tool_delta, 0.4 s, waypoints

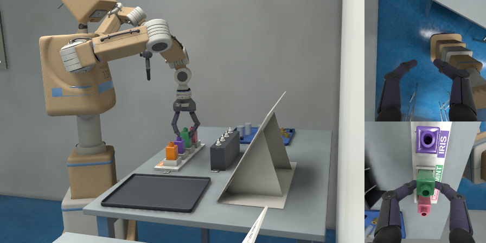R -7 420 1677, 0 100 0, -94 0 33, 30, tips 0 -23 146, 0 24 147. L -179 235 2146, 0 100 0, 8 0 -100, 34, tips 0 26 146, 0 -25 147. Base. Camera 1357, -1 21 98, 100 5 0

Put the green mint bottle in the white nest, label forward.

R501500516500500500485t500513496i500480494 L500500500500500500501t500500500i500500500 B500500500
